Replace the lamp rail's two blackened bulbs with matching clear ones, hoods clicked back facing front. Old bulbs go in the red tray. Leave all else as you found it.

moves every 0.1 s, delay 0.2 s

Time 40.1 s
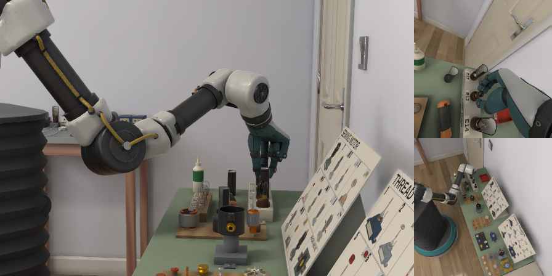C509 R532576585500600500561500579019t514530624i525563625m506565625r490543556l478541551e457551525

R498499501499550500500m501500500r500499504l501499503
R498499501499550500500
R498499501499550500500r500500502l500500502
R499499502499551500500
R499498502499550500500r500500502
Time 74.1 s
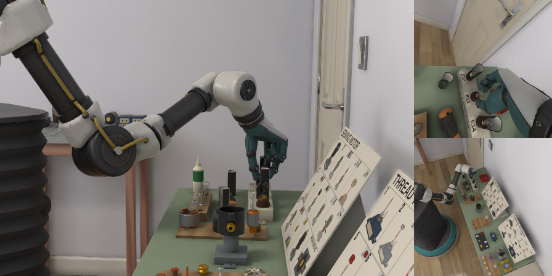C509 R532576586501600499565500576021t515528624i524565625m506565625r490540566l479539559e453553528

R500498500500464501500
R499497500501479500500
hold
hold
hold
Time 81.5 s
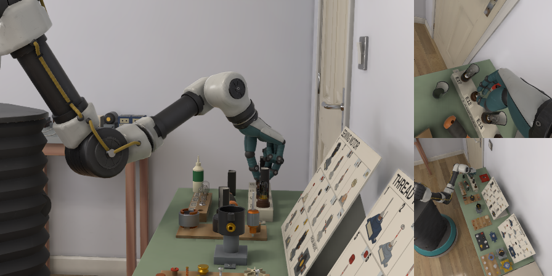C509 R532576586500600501590500545009t515535624i524559626m506559625r491540562l480539556e447555534

R499498500500519500500r500501497l500501498
R499499501499531500500t501507498r500501498l500501498
R498498501499542500500i499496499m500497499
R498498501500547500500
R499498501500550500500t500509498i499495499m499496499r500501499l500501499
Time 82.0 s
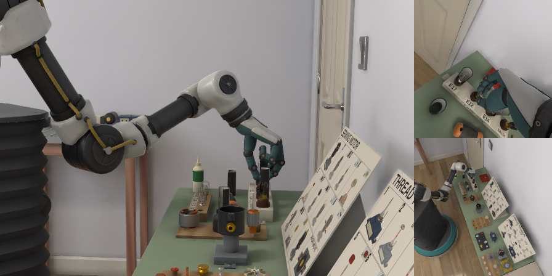C509 R532576586500600500600500506009t516534624i524559625m506558625r490540558l479540553e444553543

R500498501499551500500t500509497m499495498
R500498501499549500500t501511497i498494498
R499498500500543499500m500495498r499501499
R499498499500535499500
R499498499500521500500r499502499
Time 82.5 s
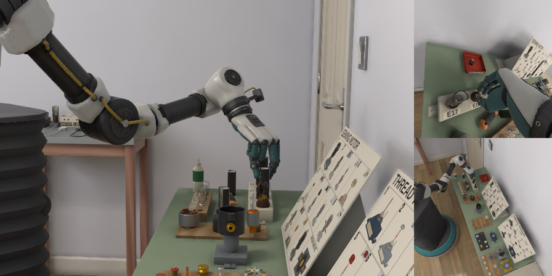C509 R532576586499600500566500425009t515535624i524559626m506559625r490541557l478541551e451540559

hold
Rt502509497i499495498m500496498
Rt501507498i500496499m500497499
Rt501506498i500497499m500498499
Rt500502500i500499500m500499500
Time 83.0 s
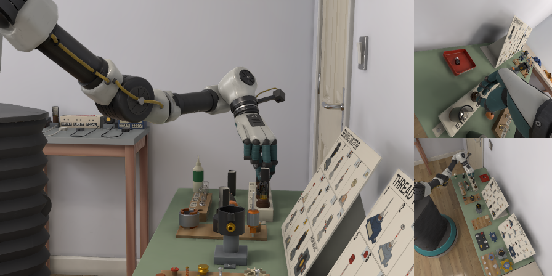C509 R532576586500600500537500407009t515535624i524559625m506558625r489543556l478542551e457531563

R499498500t500499500i499501500m500501500
R499498500500499500500t500497500i499503500m500503500
R499498500500496500500t500495500i500505500m500505500
R499498500500486500500m500505500
R498499500500473500500t500498500i500503500r500499502l500500502
R498499500500461500500r500498503
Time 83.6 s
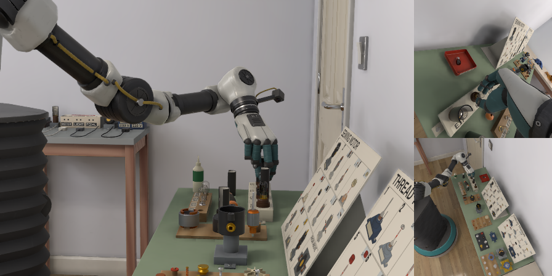C509 R533576586500600500542500409017t515530625i524563626m506562625r489543556l478542551e456532563

R498498499500454499500r500498507l501498505
R498498499500451499500r500500504l500499503
R498498499500451500500r500499503l501497504
R499498499500451500500r500500502l501499503
R499499499500450500500
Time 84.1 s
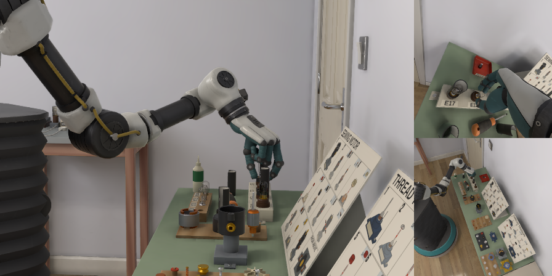C509 R532576586500600500594500466020t515529624i524565626m506564625r490541562l478540556e445548552

R499498499500450500500r500500502
R499498499501450500500r500500502l500500502
R499498499501450500500
R499498500500450500500l500500501
R500498500500450501500r500499501
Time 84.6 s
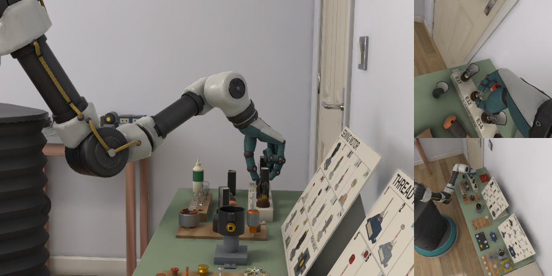C509 R532576586500600500583500555020t515529624i524565626m506564625r490541565l479539559e447554534

R500498499500451501500
R500498499501457501500
R499498500501464501500
R499498500500479501500
hold
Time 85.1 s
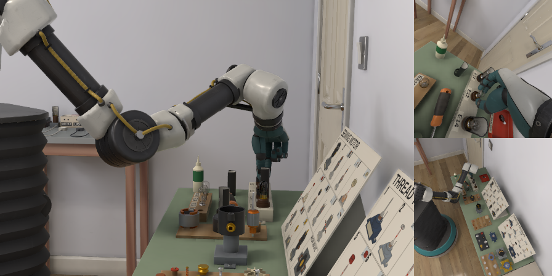C509 R533576585500600500513500599020t515529624i524565626m506564625r490540566l478539560e463547524

R499498499500499500500
hold
hold
R499498500500501500500t500505500i500494500m500495500
hold
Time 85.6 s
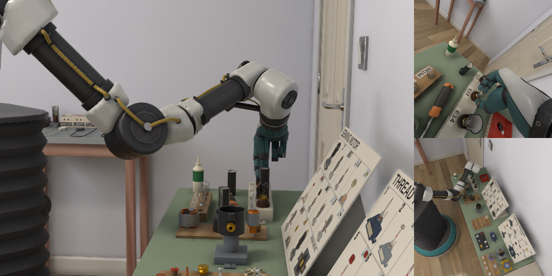C509 R533576585500600500500500600020t515529624i524565626m506564625r490540566l478539560e467543525

R498498500500501500500t500505500i500494500m500495500
R498499500500503500500t500505500i500499500m500494500
R499499499500514500500t500501500i500498500m500499500
R498499499499528500500t500504498i499496498m500498498
R498499500499539500500t501508497i499493498m500496497r500500497l501500498
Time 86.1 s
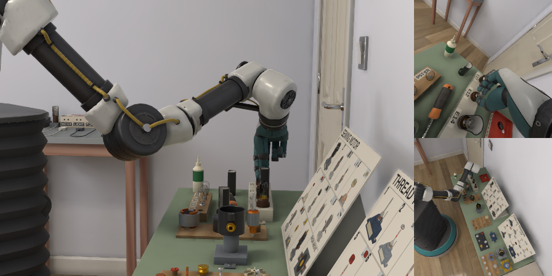C509 R533576586500600500505500600011t515534625i524561626m506559626r490540566l478539560e466544524

R498499500500546500500t501511496i499492497m500494497
R498499500500550499500r500500497l501501497
R498498500500550499500r500500497l501501497
R498498501499549500500i498493498
R499498501499550500500r500500497l500500498
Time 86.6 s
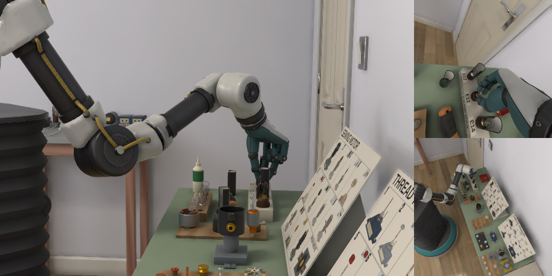C509 R532576586500600501575500567009t515536624i525559625m506559625r490540563l479539557e453553527

R499498501499550500500r500500497l500500498
R499498501499550499500
R499498501499550499500t502510497r500501497l500501498
R499498501499550500500
R500498500499550500500
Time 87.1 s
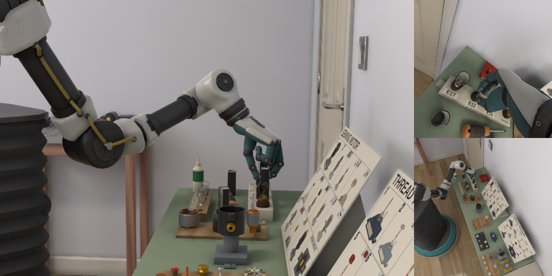C509 R532577586500600500598500480009t515535624i524559626m506559625r490540559l479540554e444552546

R500498500500548500500r500501499l500501498
R499498500500544499500
R499498500500536499500
R499497500500521500500r500501499
hold
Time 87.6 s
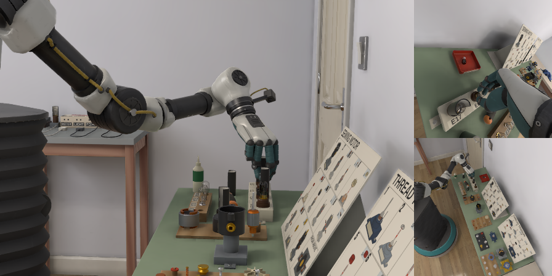C509 R532577586500600500548500412009t515535624i524559626m506559625r490541557l478541551e453537561

hold
R499498499
Rt501508498i499495499m500497499r500501500
Rt500503499i500498499m500499499r500501500
R499498500500499500500t500499500i500501500m500501500r500499500
Rt500497500i500504500m500503500r500499500
R499498500500497500500t500496500i500505500m500505500
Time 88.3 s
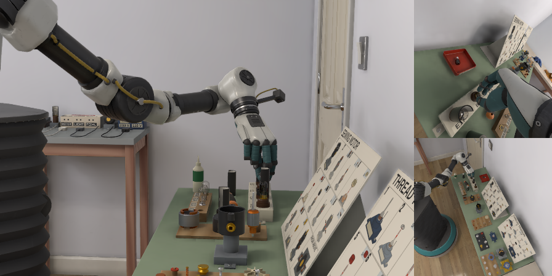C509 R532576586500600500537500407010t515534624i524559626m506559625r490543556l478542551e457531563

R499498500500486500500
R498498500500472500500i500503500r500500501l500499501
R497499500500461500500r500498503
R498499499500454499500t500499500m500501500r500499506l501498505
R499498499500451499500l501499504
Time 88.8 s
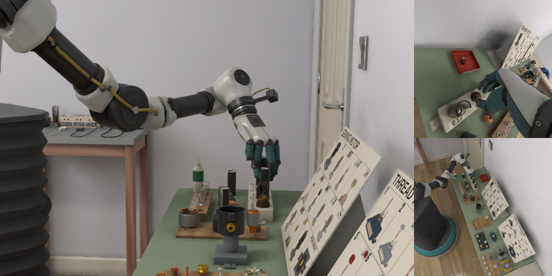C509 R532576586499600500557500418019t515530624i524564626m506564625r490542556l478541551e453537560

R499498499500451500500r500500503
R499498499500450500500r500500502l500500504
R498499499500450500500r500500502
R499498499500451500500l500500503
R499498499500451500500r500500502
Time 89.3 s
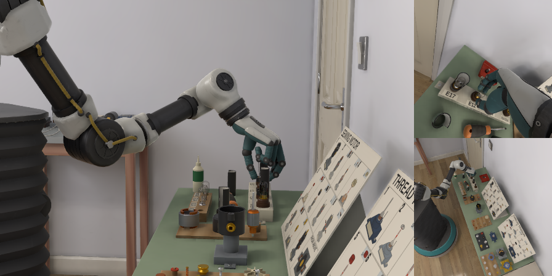C509 R532576586499600500600501494021t515529624i524565626m506565625r490540562l479540556e444552545

R499498499501450500500r500500502
R499499500501450500500
R500498500500450500500
R500498499500452501500
R500498499500457501500
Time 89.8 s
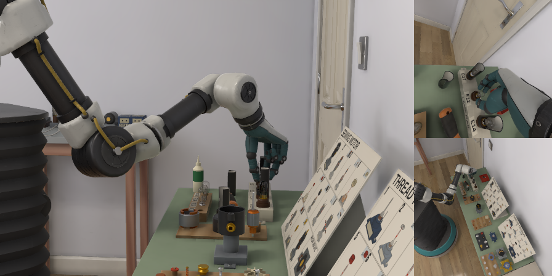C509 R532577586501600500565500576021t515529624i524565626m506565625r490540565l478540559e453553527

R499498499501465501500
R499497500501480501500
hold
R499498499500499500500
hold
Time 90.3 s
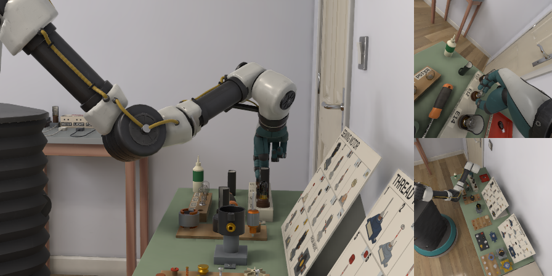C509 R533576586500600500501500600021t515529624i524565626m506565625r490541566l478540559e466544525

hold
Rt500504500i500494499m500496500
hold
R499498500499501500500t500504500i500494500m500496500
Rt500504500i499500500m500495500
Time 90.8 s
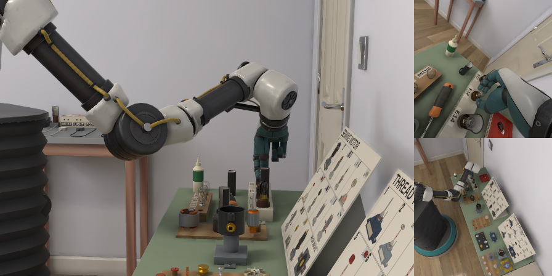C509 R533576585500600500500500600017t515531624i524562625m506563625r490541566l478540559e467544524

R498498500500501500500t500504500i499501500m500495500
R498498500500504500500t500504500m500500499
R499499499500517500500t501504498i500496499m500498498
R498499500500529500500t502512496i499491498m499493497r500500498l501500498
R498498500500529499500t502518492i498487496m499489495r500500497
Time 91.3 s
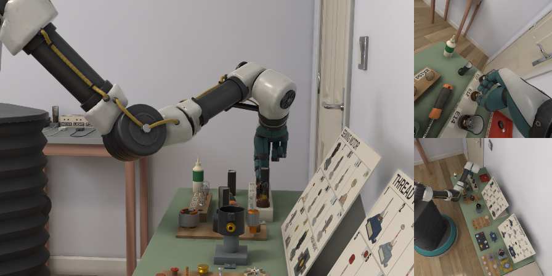C509 R533576585500600500507500600012t515535625i524562626m506561626r490541566l478540559e466544525

R498498500500524499500t502520492i498487496m499488495l501500497
R498498500500521500500t502518493i498489496m500491496r500500497
R499498500500520500500t502513495i498491497m500493497r499500497l500500498
R499498500500520500500l500500498
R498498500499520500500r500500497l500500498
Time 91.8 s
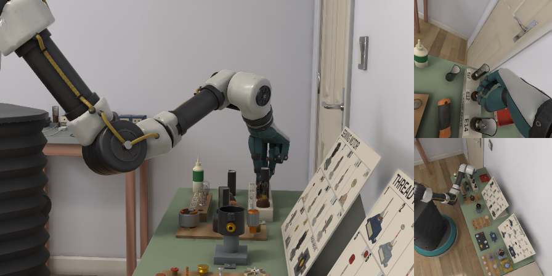C509 R532577585500600500552500585008t515536623i524560625m506559625r491540562l479540556e457551524

R498498500499520499500t501514495l500501498
R499498500500520499500
R499498500500520500500r500501498l500501498
R499498500499520500500l500501498
R499498501499520500500
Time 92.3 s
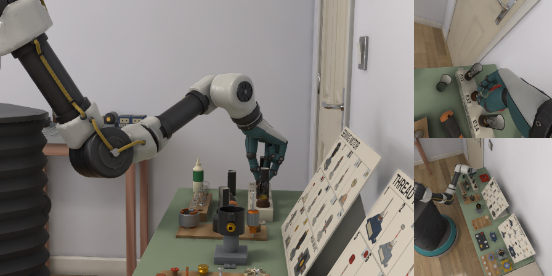C509 R532577586500600501580500560008t515536623i524560625m506558625r490540559l479541553e450554530

R499498501500521500500r499501499l500501499
R499498500500521500500
R499498500500519499500
R499498500499514499500r500501499
R499497500499509500500
